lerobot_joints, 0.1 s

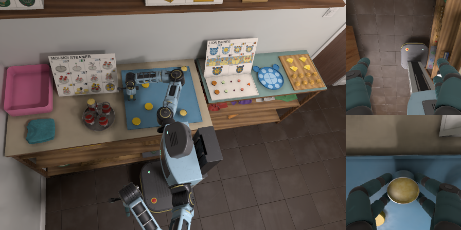R joints 85 123 -102 112 87 -74 81, 225 -566 46, 0 0 -100, -4 -100 0, 36, tips 19 -26 131, 19 26 131, -19 26 131, -19 -26 131. L joints 145 53 -105 119 -48 101 -25, 328 178 348, 0 0 -100, 0 -100 0, 112, tips 19 66 131, 19 -66 131, -19 -66 131, -19 66 131. Torso joints 658. Base. Camera 323 321 1607, -21 -40 -89, -97 21 14
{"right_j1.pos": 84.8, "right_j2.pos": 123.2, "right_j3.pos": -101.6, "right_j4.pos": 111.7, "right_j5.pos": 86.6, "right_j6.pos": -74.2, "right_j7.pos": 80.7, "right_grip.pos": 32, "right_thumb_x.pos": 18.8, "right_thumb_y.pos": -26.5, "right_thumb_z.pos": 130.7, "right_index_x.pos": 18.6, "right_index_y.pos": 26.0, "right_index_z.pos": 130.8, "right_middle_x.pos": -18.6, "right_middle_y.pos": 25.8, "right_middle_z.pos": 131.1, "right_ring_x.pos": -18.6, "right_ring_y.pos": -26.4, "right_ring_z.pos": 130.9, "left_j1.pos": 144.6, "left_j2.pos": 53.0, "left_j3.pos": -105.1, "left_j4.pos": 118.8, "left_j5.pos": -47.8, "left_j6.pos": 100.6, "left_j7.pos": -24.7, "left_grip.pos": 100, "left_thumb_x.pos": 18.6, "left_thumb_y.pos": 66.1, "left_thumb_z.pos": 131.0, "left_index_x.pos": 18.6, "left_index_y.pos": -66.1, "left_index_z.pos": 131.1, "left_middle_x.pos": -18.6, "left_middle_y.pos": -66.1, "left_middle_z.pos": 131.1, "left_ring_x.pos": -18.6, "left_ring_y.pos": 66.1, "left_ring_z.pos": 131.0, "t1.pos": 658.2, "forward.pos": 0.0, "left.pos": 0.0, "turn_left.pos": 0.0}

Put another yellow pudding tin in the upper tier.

{"right_j1.pos": 84.8, "right_j2.pos": 123.2, "right_j3.pos": -101.6, "right_j4.pos": 111.7, "right_j5.pos": 86.6, "right_j6.pos": -74.3, "right_j7.pos": 80.8, "right_grip.pos": 17, "right_thumb_x.pos": 18.8, "right_thumb_y.pos": -14.6, "right_thumb_z.pos": 126.8, "right_index_x.pos": 18.6, "right_index_y.pos": 9.0, "right_index_z.pos": 125.3, "right_middle_x.pos": -18.6, "right_middle_y.pos": 8.8, "right_middle_z.pos": 125.6, "right_ring_x.pos": -18.6, "right_ring_y.pos": -8.9, "right_ring_z.pos": 125.4, "left_j1.pos": 144.6, "left_j2.pos": 53.1, "left_j3.pos": -105.1, "left_j4.pos": 118.8, "left_j5.pos": -47.8, "left_j6.pos": 100.6, "left_j7.pos": -24.7, "left_grip.pos": 100, "left_thumb_x.pos": 18.6, "left_thumb_y.pos": 66.1, "left_thumb_z.pos": 131.0, "left_index_x.pos": 18.6, "left_index_y.pos": -66.1, "left_index_z.pos": 131.1, "left_middle_x.pos": -18.6, "left_middle_y.pos": -66.1, "left_middle_z.pos": 131.1, "left_ring_x.pos": -18.6, "left_ring_y.pos": 66.1, "left_ring_z.pos": 131.0, "t1.pos": 658.2, "forward.pos": 0.0, "left.pos": -0.1, "turn_left.pos": 0.0}
